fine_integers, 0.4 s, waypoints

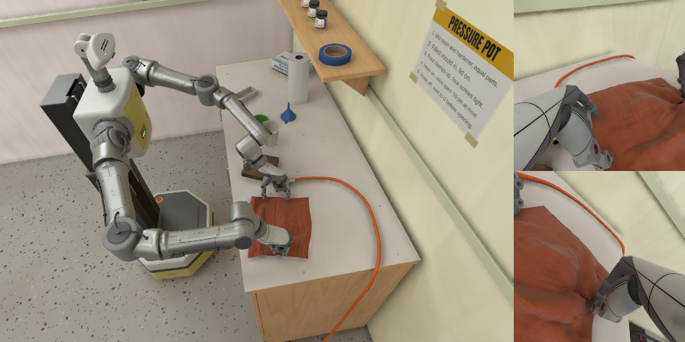R 631 -595 17, -1 -14 -99, 99 -12 1, 0, tips 16 38 135, 19 52 135, 7 48 68, -11 47 60. L 652 -373 19, -8 -43 -90, -99 14 2, 45, tips 12 -8 134, 16 -93 135, 7 -47 80, -11 -43 71. Camera 572 -1055 984, 1 65 -76, 99 -10 -7
63059,-59497,1696,22739,20124,-1508,0,1634,3767,13503,1875,5212,13468,704,4834,6775,-1074,4708,6011,65158,-37278,1916,18185,-20718,3940,4540,1173,-849,13353,1629,-9279,13530,661,-4739,8038,-1067,-4312,7144

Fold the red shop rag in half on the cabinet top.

63018,-59585,1148,22804,20188,-1621,0,2133,7554,11795,2533,1980,11480,705,4816,6796,-1072,4637,6043,65278,-37207,1207,18092,-20791,3896,4576,1205,-837,13348,1623,-9318,13514,659,-4740,8049,-1069,-4342,7110
